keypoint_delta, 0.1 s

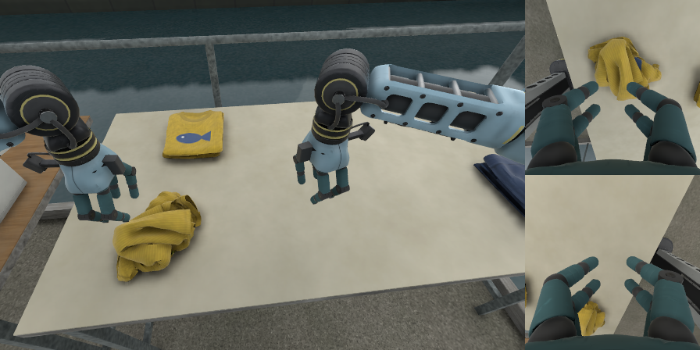R 109 390 313, 1 100 0, 38 -1 -92, 36, tips 19 -26 131, 19 26 131, -19 26 131, -19 -26 131. L -270 390 267, 0 100 0, -1 0 100, 37, tips 18 27 131, 19 -27 131, -19 -26 131, -19 26 131. Base. Head -6 49. Camera 589, 0 75 66, 100 0 0

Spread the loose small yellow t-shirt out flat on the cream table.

R500500500502500496498500504t500500500i500500500m500500500r500500501 L500500500500500495500500504t500501500i500500500m500499500r500500500 B498534506 E499500
